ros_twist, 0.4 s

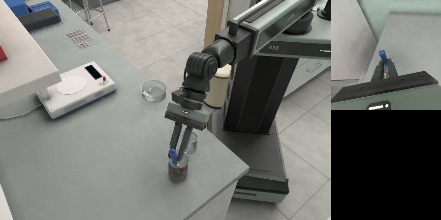R 660 -387 132, 58 -19 -79, -31 -95 0, 15. Camera 1092 -348 767, -68 -11 -72, -14 99 -1

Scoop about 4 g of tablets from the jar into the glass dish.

twist: {linear: {x: -0.002, y: 0.001, z: -0.001}, angular: {x: 0.02, y: 0.03, z: 0.00}}
gripper: {position: 0.000}
